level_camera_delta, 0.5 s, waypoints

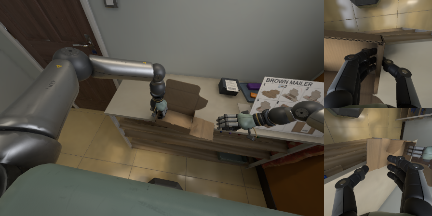R 329 566 312, -69 70 18, -70 -71 7, 44, tips 0 -32 145, 23 30 146, 0 30 147, -23 30 146. L -20 608 423, 1 100 3, -94 0 33, 4, tips 0 12 145, 23 -9 146, 0 -10 146, -23 -10 146. Base. Head 10 52. Camera 1445, 0 79 61, 100 0 0

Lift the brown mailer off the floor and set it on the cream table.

R501501501500500500499t500500500i500500500m500500500r500500500 L494501490499483500496t500481491i500511495m500512495r500511495 B500500500 E499500
